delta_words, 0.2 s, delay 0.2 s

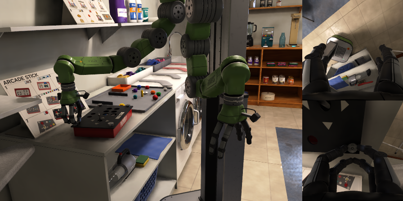R -371 406 1058, 0 100 1, -14 1 -99, 18, tips 18 -17 146, 18 17 146, -18 5 142, -18 -5 142. L 248 402 758, 0 100 0, -81 0 -58, 126, tips 18 74 147, 18 -74 147, -18 -74 147, -18 74 147. Base. Camera 477, -1 29 96, 100 5 0

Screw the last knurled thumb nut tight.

R right 3 away 8 cw 29 close 16t500520491i500472487m500485492r500515492 L right 0 tipaway 0 B500500500
